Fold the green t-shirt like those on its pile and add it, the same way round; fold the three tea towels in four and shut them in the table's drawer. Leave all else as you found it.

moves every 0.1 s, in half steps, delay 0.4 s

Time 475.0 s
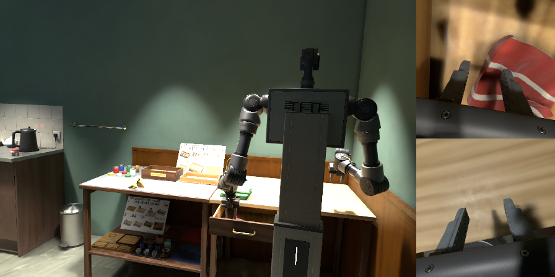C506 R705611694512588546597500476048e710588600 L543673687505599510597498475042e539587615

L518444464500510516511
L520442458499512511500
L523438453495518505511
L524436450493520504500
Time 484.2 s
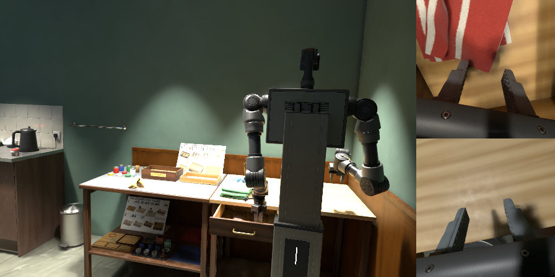C506 R705611694512588546597500476048e710588600 L584675674503600506559493580046e564586604

L498512501
L500512500
L500510500
L500510500
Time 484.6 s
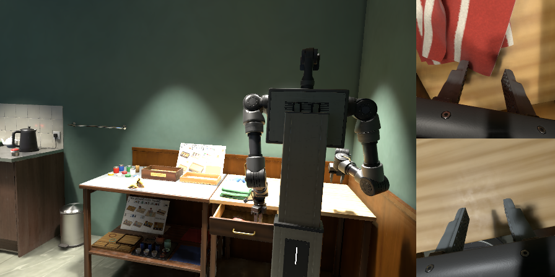C506 R705611694512588546597500476048e710588600 L584678674503600506559493580046e565586604

L500512500
L500512500
hold
hold
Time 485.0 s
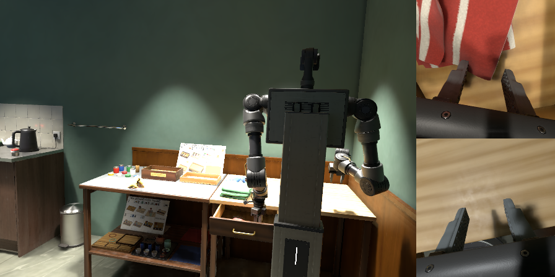C506 R705611694512588546597500476048e710588600 L583680674503600506559493580046e565587605

hold
hold
hold
L499500502
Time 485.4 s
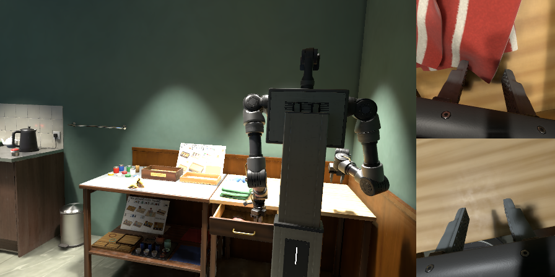C506 R705611694512588546597500476048e710588600 L583682674503600506559493580046e566587606

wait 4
L500502500
hold
L500502500
L500502500
hold
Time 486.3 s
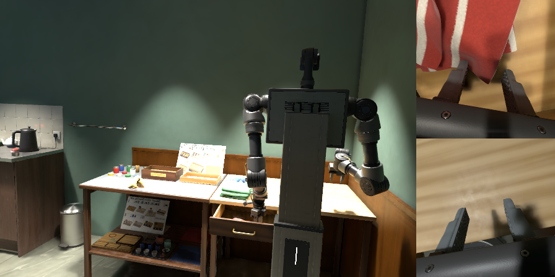C506 R705611694512588546597500476048e710588600 L583682674503600506559493580046e566587607

L500502500
L500502500
L500502500500500500495
L501502502
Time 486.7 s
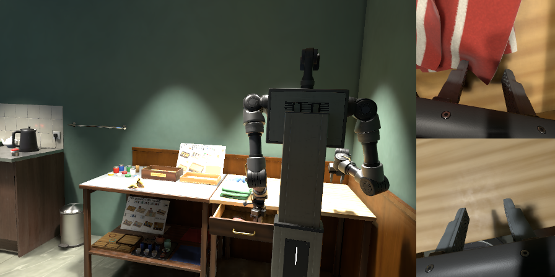C506 R705611694512588546597500476048e710588600 L583683674503600506559493580046e566587607

hold
L503500503500500500495
hold
L503500503500500500495
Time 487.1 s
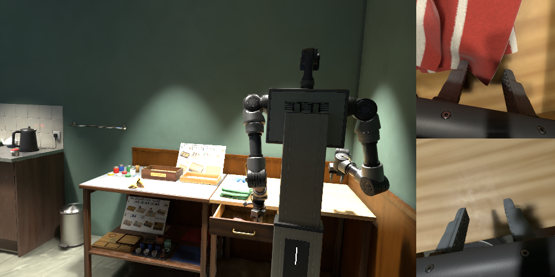C506 R705611694512588546597500476048e710588600 L583683674503600506559493580044e566587607

hold
L501500502500500500495
L501500502
L503500503500500500495
